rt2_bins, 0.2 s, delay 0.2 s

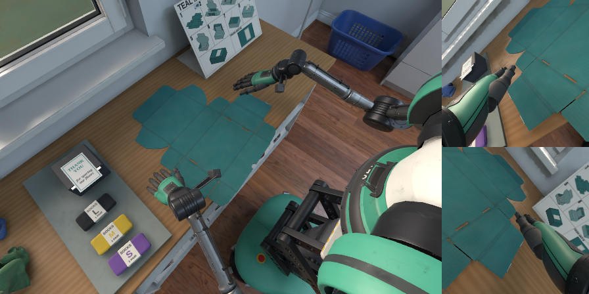R 499 -249 830, -9 -3 -100, 96 26 -9, 30, tips 55 104 74, 27 144 97, 5 153 102, -18 145 98, -40 123 85. L 456 239 829, -8 0 -100, -99 9 8, 30, tips 56 -104 74, 27 -144 97, 5 -153 102, -18 -145 98, -40 -122 87. Base. Camera 248 317 1545, 27 -37 -89, -77 -64 3

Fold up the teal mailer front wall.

0 125 128 110 128 128 128 176 128 128 128 128 128 128 128 128 128 128 128 128 128 128 128 125 128 110 128 128 127 175 128 128 128 128 128 128 128 128 128 128 128 128 128 128 128 128 128 128
